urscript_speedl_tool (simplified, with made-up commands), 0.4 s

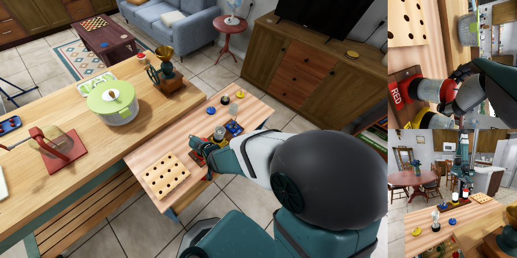R 38 668 353, 30 81 51, -85 -2 52, 54, tips 15 12 125, 24 81 126, 6 81 126. Base. Head 50 57. Camera 805, 0 84 54, 100 0 0

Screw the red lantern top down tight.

speedl(in_tool([-0.005, 0.001, 0.002, 0.40, 0.92, 0.87]), a=5)
rq_move(167)
set_thumb([0.007, 0.075, -0.019])
set_index([-0.005, -0.040, -0.007])
set_middle([0.000, -0.036, -0.011])
set_base([0.000, 0.000, 0.000])
set_head([0.00, 0.00])
